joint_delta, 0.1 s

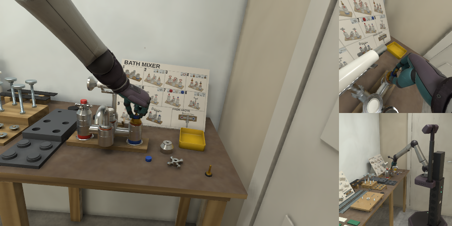R joints -12 30 -8 96 -50 32 110, 642 -11 128, 27 13 -95, 52 -85 3, 7, tips 17 31 125, 15 61 125, 6 44 66, -10 41 58, -21 41 53. Torso joints 604. Base. Camera 35 -284 407, 90 23 -36, 29 -95 12

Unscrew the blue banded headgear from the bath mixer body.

R684477640540535325205493t498514496i501490497m500500498r500501498l500500500 B500500500
